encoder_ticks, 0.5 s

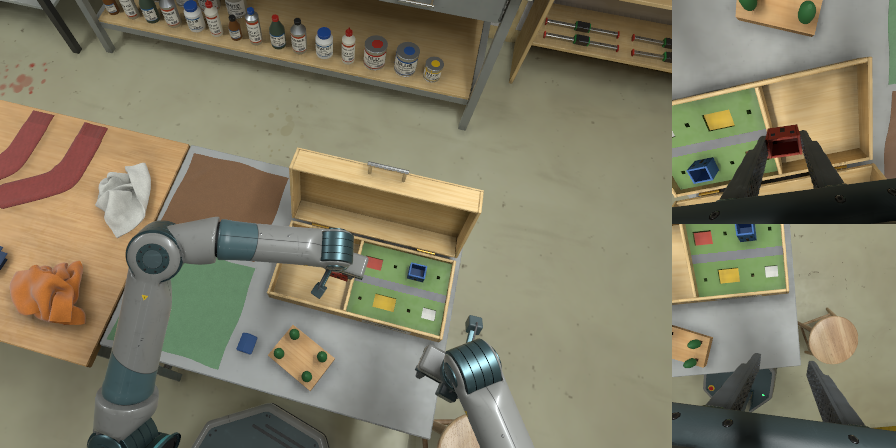R joints 150 44 -122 103 -48 96 -131, 488 -281 248, 0 0 -100, 0 -100 0, 70. L joints 127 13 -114 87 -62 78 74, 636 28 125, 15 3 -99, -17 98 1, 47. Torso joints 456. Base. Camera 305 -140 1265, 35 19 -92, 48 -88 0
3759,2546,665,3215,1502,3142,559,70,3496,2196,753,3034,1348,2939,2893,47,456,0,0,2048

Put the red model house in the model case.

3760,2545,666,3215,1503,3142,559,70,3400,2065,740,2775,1331,2958,2830,43,456,0,0,2048
